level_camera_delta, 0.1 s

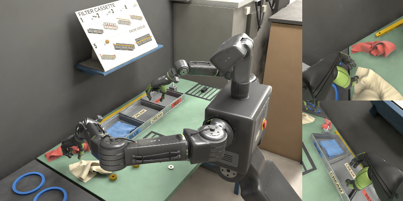R -12 771 1434, -18 98 3, -98 -18 12, 44, tips 15 17 124, 24 76 125, 6 77 125, -10 41 66, -22 39 60. L -380 846 1067, -6 100 2, 92 7 -40, 29, tips 16 -25 124, 24 -69 126, 5 -69 125, -10 -41 65, -22 -40 59. Base. Camera 915, -2 48 88, 100 5 0

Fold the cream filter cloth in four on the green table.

R500500500500500500501t500500500i500500500m500500500l500500500 L496509501499497499509t500505500i499496500m500495500r500500500l501501501 B500500500
